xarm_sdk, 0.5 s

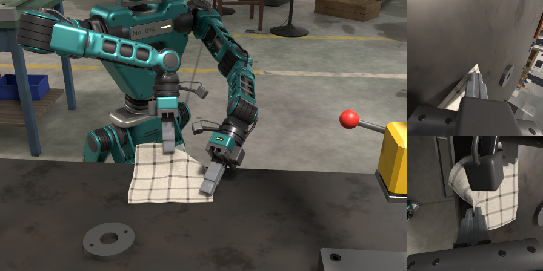R 450 -208 61, 32 -23 -92, 75 -53 40, 2. L 602 -213 17, 24 -74 -63, 19 -60 78, 0. Camera 1272 -801 619, -67 58 -46, 65 76 0
right.set_servo_cartesian([450.0, -207.8, 60.7, 156.7, 0.1, 54.5])
right.set_gripper_position(19)
left.set_servo_cartesian([601.9, -212.9, 16.5, 128.8, -0.4, 18.0])
left.set_gripper_position(0)

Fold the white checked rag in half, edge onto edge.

right.set_servo_cartesian([502.7, -244.0, 83.4, 182.7, 0.0, 54.8])
right.set_gripper_position(4)
left.set_servo_cartesian([601.7, -212.7, 14.3, 129.1, -0.3, 18.0])
left.set_gripper_position(1)
